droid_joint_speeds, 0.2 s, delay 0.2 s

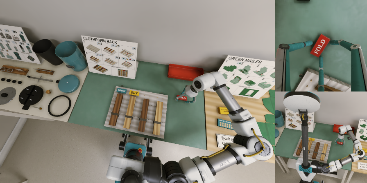R joints 125 61 -101 95 -81 95 36, 587 -300 839, 0 0 -100, -100 3 0, 66, tips 0 -39 199, 34 19 200, -34 20 200. Torso joints 152. Base. Camera 279 2 1635, 35 7 -93, 18 -98 -1

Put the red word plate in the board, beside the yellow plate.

[0.00, 0.00, 0.00, 0.00, 0.00, 0.00, 0.00, 0.63, 0.000, 0.013, 0.000, -0.013, -0.007, 0.000, 0.010, -0.005, 0.000, 0.000, 0.000, 0.000, 0.00]
